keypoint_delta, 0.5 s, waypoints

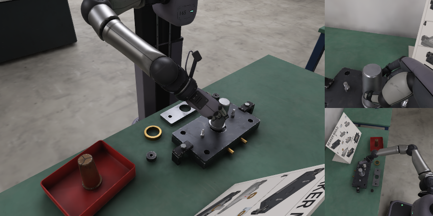R 165 421 497, 57 72 41, 52 7 -85, 19, tips 12 17 104, 12 60 105, 6 38 52, -8 36 47. Base. Camera 515, 0 64 77, 100 -1 0

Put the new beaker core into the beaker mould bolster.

R503504492507500491492498516t506535486i506465484m500500500r500499500 B500500500
